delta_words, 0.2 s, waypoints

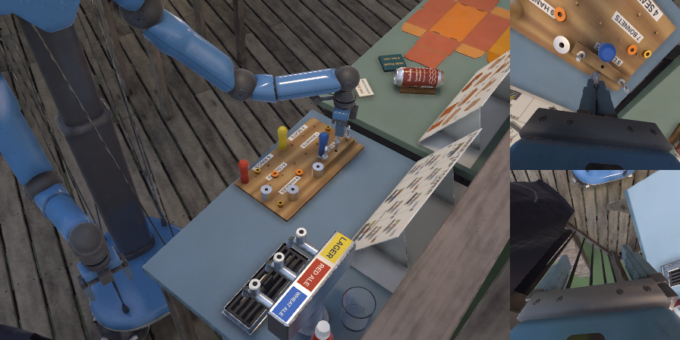R -425 1192 638, 0 100 0, 84 0 54, 94. L 241 1189 1186, 0 100 0, 32 0 95, 8. Base. Camera 1341, -3 76 65, 100 4 0

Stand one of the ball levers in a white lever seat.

R near 1 L left 9 up 23 near 46 ccw 1 close 3
